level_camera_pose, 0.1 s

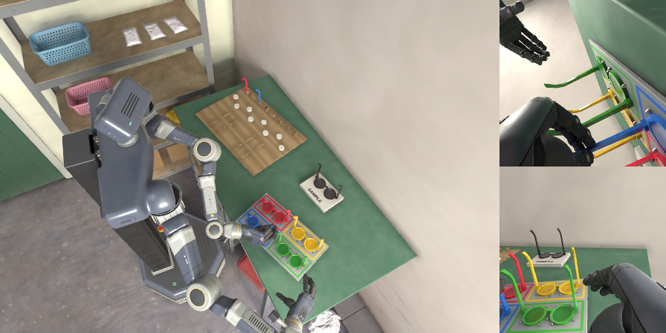R 153 1156 258, -20 66 73, 86 -24 45, 96, tips 15 -12 123, 21 106 124, 4 106 125, -13 107 122, -28 104 102. L 91 1174 485, 76 24 60, -62 1 79, 0, tips 14 -41 123, 23 -54 125, 6 -54 125, -10 -42 58, -22 -41 53. Base. Camera 1274, 0 83 55, 100 0 0
R538789315480566573586476545096t500500500i500500500m500500500r500500500l500500500 L523794371576524560438501579000t500500500i500500500m500500500r500500500l500500500 B500500500

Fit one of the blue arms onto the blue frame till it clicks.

L522796371576525560438500579000t508457471i495523488m498522486r500499498l500499498
